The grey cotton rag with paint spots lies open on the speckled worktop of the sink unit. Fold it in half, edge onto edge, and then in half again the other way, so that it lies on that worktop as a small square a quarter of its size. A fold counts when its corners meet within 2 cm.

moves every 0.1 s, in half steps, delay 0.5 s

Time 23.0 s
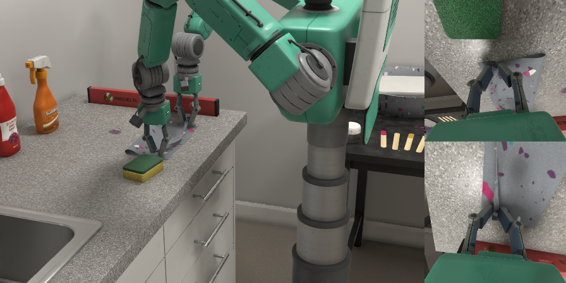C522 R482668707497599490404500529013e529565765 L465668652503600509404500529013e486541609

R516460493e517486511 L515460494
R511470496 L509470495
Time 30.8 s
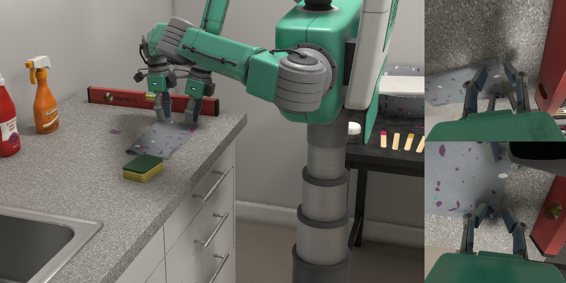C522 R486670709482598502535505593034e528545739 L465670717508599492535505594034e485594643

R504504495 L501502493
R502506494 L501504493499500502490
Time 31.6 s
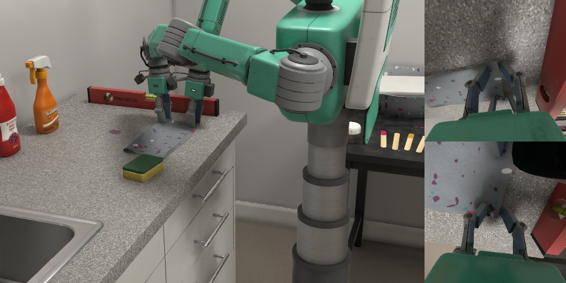C522 R487671709487599500535504594031e527547743 L465671717507599492535505594025e484594642

R497502487 L497504487
R499504492
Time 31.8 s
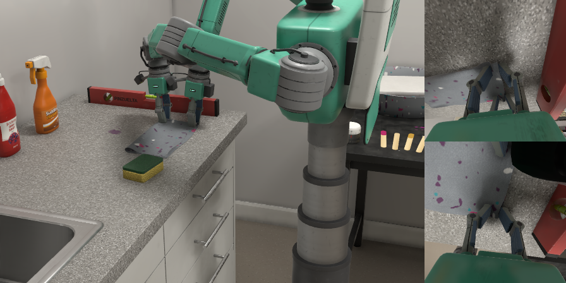C522 R487671707488599500535504593015e526548742 L464671716507599493535504594016e483593641

L501504493
R501504496 L499504494
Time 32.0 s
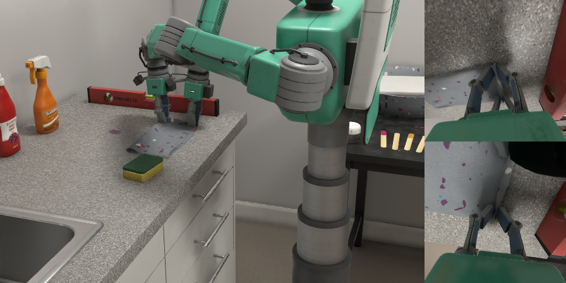C522 R486671706487599500535505593008e526548741 L464671715508599492535505593006e483593640

hold
hold
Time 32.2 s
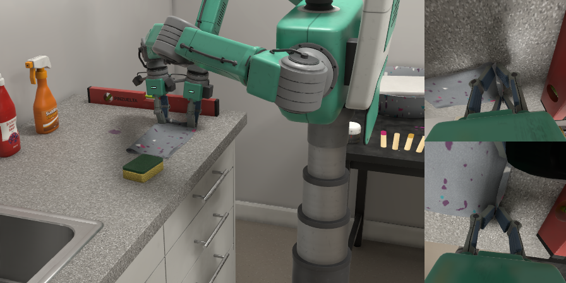C522 R486671705487599500535505593004e526548741 L464671714507599492535505594004e482593639

hold
R498488493 L500490490
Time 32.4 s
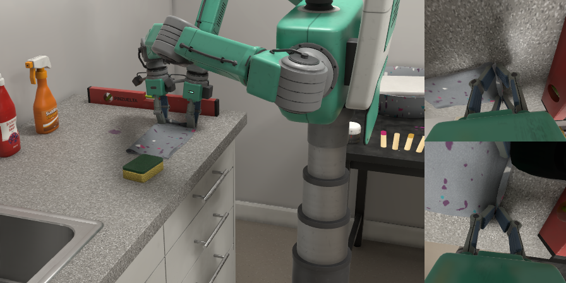C522 R486671705487599500535505593004e525548741 L464671714507599492535505594004e482592639

R493470486500498500500 L501470480
R488446474 L496444468500498500500
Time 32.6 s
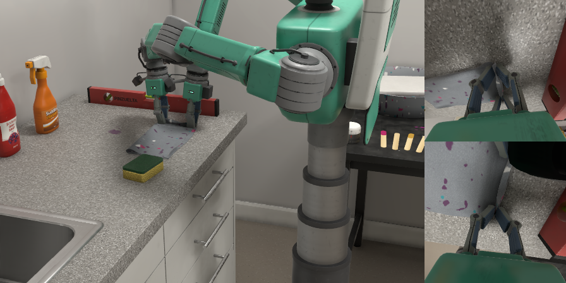C522 R486671705487599500535505593004e525548741 L464671714507599492535505594004e482592639

R488428459500498500500 L491428454500496500500
R488428446e511486499 L487426443
R484438438500498500500e500492490 L482434433
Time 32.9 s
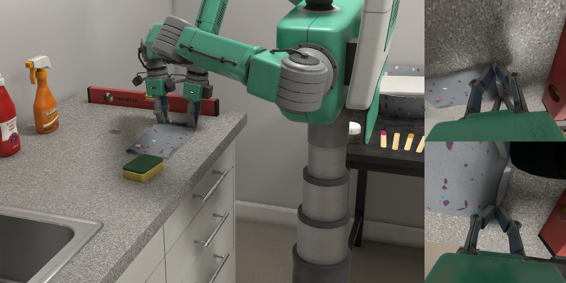C522 R486671705487599500535505593004e526548741 L464671713507599492535505593004e481592639

R479450431500496500500e491498477 L479450425498498499500
R479462425e484504463 L477462421498496499500
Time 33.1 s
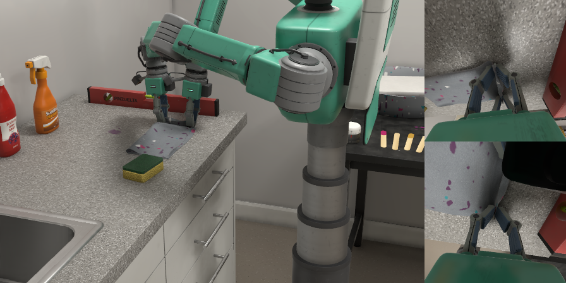C522 R484665702487599499534505594004e528546741 L463666710507599492535505594004e479586635

R478476420500498500500e476512454 L476476416
R477488418500498500500e471518450 L475488414500496500500
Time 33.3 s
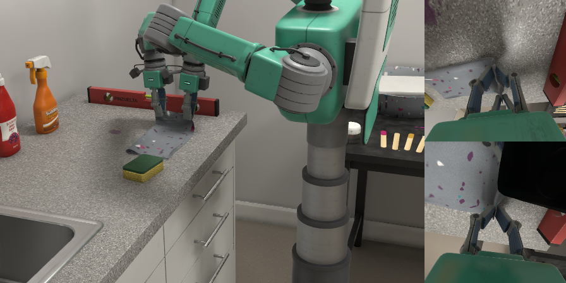C522 R483659698487599499534505594004e529543741 L462660706507599492534505594004e476579629

R478506420500496500500e466528444 L475506414
R480524424e465534442 L477522421498498499500
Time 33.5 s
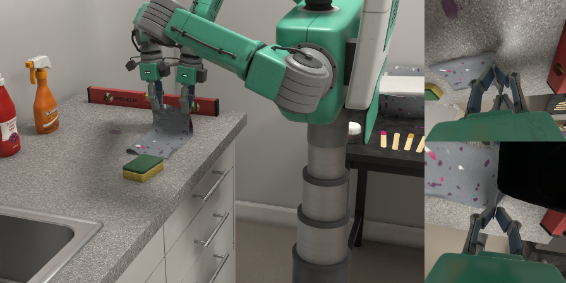C522 R481653692487599499533505594004e529542738 L460653699507599492533505594004e473573621

R485534436499498502500e467538449 L481532435498498499500
R488538451499498502500e470536457 L484538450500498500500
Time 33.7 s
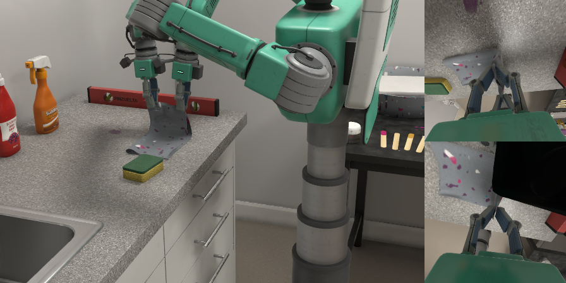C522 R478650684488599499532505595004e527543733 L457650690507599492532505595004e471569613

R494532469e477530471 L490534468500498500500
R498524483e484524482 L495524481
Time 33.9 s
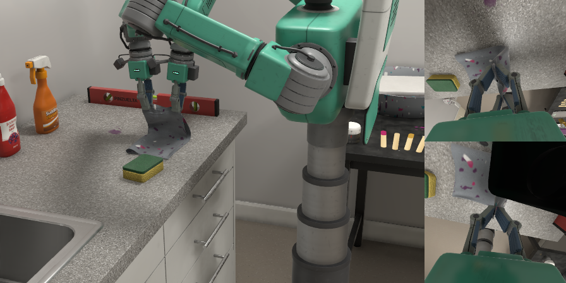C522 R475649675488599499531505595004e524545726 L454650681507599492531505595004e468567605

R501512496 L501512493
R504502501
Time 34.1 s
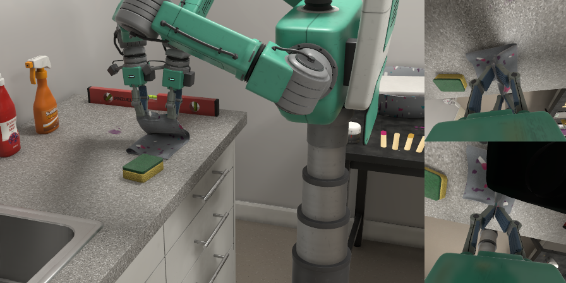C522 R473654665488599499530504595004e520549720 L451654671508599492530505595004e466567600

R504496501500498500500
hold
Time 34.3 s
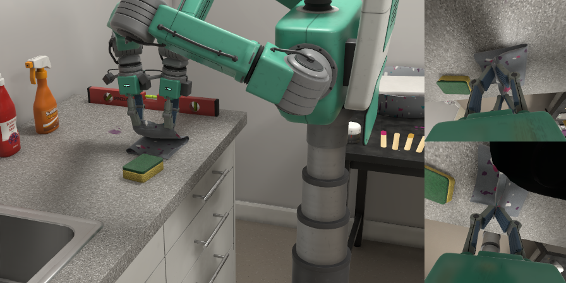C522 R472658661488599499530505595004e518552716 L449658667508599492529505595004e465569597

hold
hold
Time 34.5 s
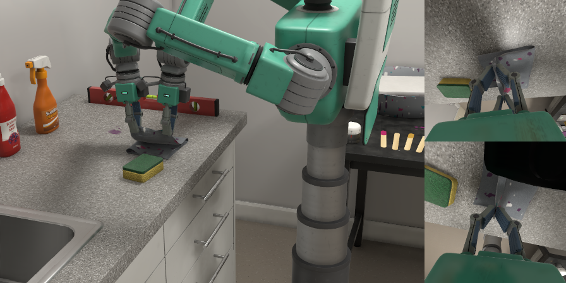C522 R471660660488599499530505595004e517553715 L449660666508599492529505595004e464570596

hold
R503498503 L503496503
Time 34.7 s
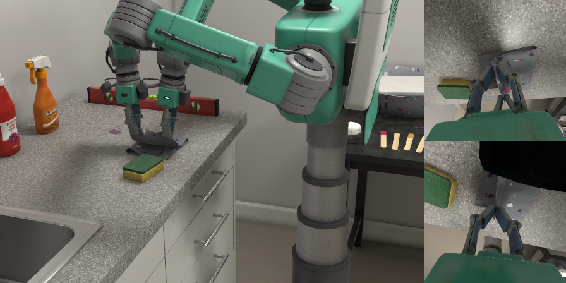C522 R471660660487599499529505595004e517553715 L449660666508599492529505595004e464570596

R505498504 L503496505
hold
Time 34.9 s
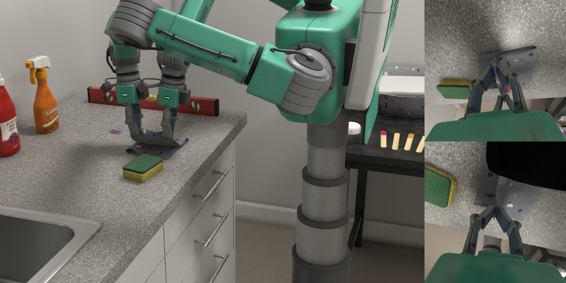C522 R471660660488599499529505596004e517553715 L449660666508599492529505595004e464570596

L503498503
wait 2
R500514487502508501500 L502512494502506501500
